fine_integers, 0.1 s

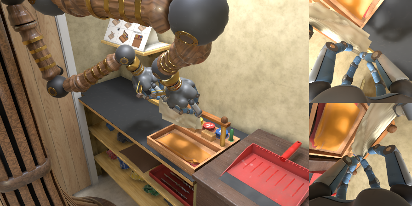R 527 -354 1006, 57 5 -82, 82 -17 56, 0, tips 0 -6 179, 45 0 179, 1 11 178, -32 0 179. L 520 -148 1006, 56 -3 -83, -82 13 -56, 0, tips 0 9 178, 45 0 179, 0 -10 180, -45 0 179. Base. Camera -172 -1010 1531, 54 71 -46, 78 -63 -5
52705,-35447,100600,20510,17652,6948,0,0,-642,17944,4496,-11,17872,149,1138,17803,-3242,0,17890,52015,-14777,100589,-17407,20025,-5645,0,0,920,17776,4497,4,17901,-48,-1034,17973,-4528,-24,17896,0,0,0

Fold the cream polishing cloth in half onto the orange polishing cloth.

52944,-38664,100494,20468,17611,7035,17,0,969,16924,4508,-11,17866,-6,-803,16523,-3208,0,17876,52352,-17997,100506,-17397,19972,-5784,51,0,-389,16969,4458,-5,17936,-46,1345,16411,-4549,-24,17879,-1,6,3
